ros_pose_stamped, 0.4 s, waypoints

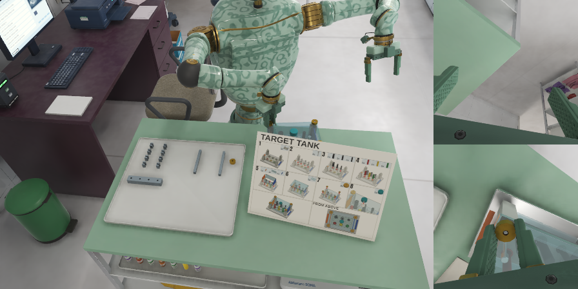R 400 -70 112, 0 0 -100, -33 94 0, 23. L 428 378 232, 38 0 -92, 0 100 0, 110. Base. Camera 1312 -477 1056, -67 13 -73, 28 96 -8
right_pose: {position: {x: 0.3996, y: -0.0698, z: 0.1115}, orientation: {x: -0.167, y: 0.986, z: 0.002, w: 0.001}}
right_gripper: {position: 0.0226}
left_pose: {position: {x: 0.4276, y: 0.3780, z: 0.2316}, orientation: {x: -0.001, y: 0.981, z: -0.002, w: 0.196}}
left_gripper: {position: 0.1100}
base: {forward: 0.0000, left: 0.0000, turn_left: 0.000}

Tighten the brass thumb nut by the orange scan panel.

right_pose: {position: {x: 0.4002, y: -0.0704, z: 0.1132}, orientation: {x: -0.164, y: 0.986, z: 0.001, w: 0.001}}
right_gripper: {position: 0.0356}
left_pose: {position: {x: 0.4272, y: 0.3782, z: 0.2321}, orientation: {x: 0.000, y: 0.981, z: -0.002, w: 0.192}}
base: {forward: 0.0001, left: 0.0001, turn_left: 0.000}
